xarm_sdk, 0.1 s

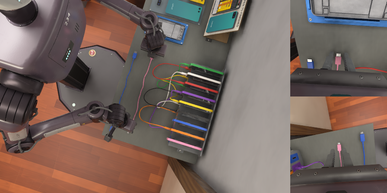R 347 -207 60, 20 -20 -96, -97 7 -22, 21. L 352 168 13, 0 0 -100, 100 -2 0, 28. Base. Camera 429 -171 1334, -4 10 -99, 95 31 0
right.set_servo_cartesian([347.3, -207.0, 60.2, -166.8, -10.5, -96.8])
right.set_gripper_position(161)
left.set_servo_cartesian([352.2, 168.4, 12.8, 180.0, 0.0, 88.9])
left.set_gripper_position(215)
base.move(0.0, 0.0, 0.0)

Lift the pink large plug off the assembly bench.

right.set_servo_cartesian([347.6, -207.1, 60.1, -166.9, -10.5, -96.8])
left.set_servo_cartesian([352.2, 167.8, 13.3, 179.9, 0.0, 89.0])
left.set_gripper_position(0)
base.move(-0.1, 0.0, 0.0)
